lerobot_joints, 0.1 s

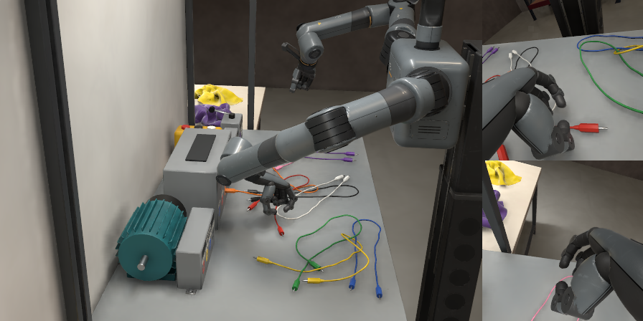R joints 98 121 -109 123 -114 81 -41, 410 -471 204, 36 5 -93, -29 -94 -17, 10, tips 17 28 108, 26 64 109, 6 44 75, -13 40 67. L joints 70 56 -97 80 -55 80 73, 426 173 45, -16 21 -96, 73 68 3, 9, tips 17 -28 107, 26 -64 109, 6 -44 75, -13 -40 66. Torso joints 728. Base. Camera 388 1640 847, 9 -91 -40, -99 -11 1
{"right_j1.pos": 98.5, "right_j2.pos": 120.6, "right_j3.pos": -108.9, "right_j4.pos": 123.0, "right_j5.pos": -113.6, "right_j6.pos": 81.4, "right_j7.pos": -41.0, "right_grip.pos": 10, "right_thumb_x.pos": 16.9, "right_thumb_y.pos": 27.9, "right_thumb_z.pos": 107.8, "right_index_x.pos": 25.5, "right_index_y.pos": 64.2, "right_index_z.pos": 108.7, "right_middle_x.pos": 5.6, "right_middle_y.pos": 44.1, "right_middle_z.pos": 74.7, "right_ring_x.pos": -13.1, "right_ring_y.pos": 40.0, "right_ring_z.pos": 66.7, "left_j1.pos": 69.7, "left_j2.pos": 55.9, "left_j3.pos": -96.6, "left_j4.pos": 79.9, "left_j5.pos": -55.2, "left_j6.pos": 80.0, "left_j7.pos": 73.3, "left_grip.pos": 10, "left_thumb_x.pos": 17.4, "left_thumb_y.pos": -28.2, "left_thumb_z.pos": 107.3, "left_index_x.pos": 25.5, "left_index_y.pos": -64.5, "left_index_z.pos": 109.1, "left_middle_x.pos": 5.6, "left_middle_y.pos": -43.8, "left_middle_z.pos": 75.0, "left_ring_x.pos": -13.1, "left_ring_y.pos": -40.2, "left_ring_z.pos": 66.3, "t1.pos": 727.5, "forward.pos": 0.0, "left.pos": 0.0, "turn_left.pos": 0.0}

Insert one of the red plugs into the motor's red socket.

{"right_j1.pos": 98.5, "right_j2.pos": 120.5, "right_j3.pos": -108.9, "right_j4.pos": 123.0, "right_j5.pos": -113.6, "right_j6.pos": 81.5, "right_j7.pos": -40.9, "right_grip.pos": 10, "right_thumb_x.pos": 16.9, "right_thumb_y.pos": 27.9, "right_thumb_z.pos": 107.8, "right_index_x.pos": 25.6, "right_index_y.pos": 64.1, "right_index_z.pos": 108.7, "right_middle_x.pos": 5.6, "right_middle_y.pos": 44.1, "right_middle_z.pos": 74.9, "right_ring_x.pos": -13.3, "right_ring_y.pos": 40.7, "right_ring_z.pos": 66.2, "left_j1.pos": 68.6, "left_j2.pos": 55.9, "left_j3.pos": -97.0, "left_j4.pos": 79.0, "left_j5.pos": -55.9, "left_j6.pos": 79.6, "left_j7.pos": 71.5, "left_grip.pos": 10, "left_thumb_x.pos": 17.3, "left_thumb_y.pos": -28.2, "left_thumb_z.pos": 108.1, "left_index_x.pos": 26.1, "left_index_y.pos": -64.3, "left_index_z.pos": 109.1, "left_middle_x.pos": 5.6, "left_middle_y.pos": -44.2, "left_middle_z.pos": 75.3, "left_ring_x.pos": -13.3, "left_ring_y.pos": -40.8, "left_ring_z.pos": 66.5, "t1.pos": 727.4, "forward.pos": 0.1, "left.pos": 0.0, "turn_left.pos": 0.0}
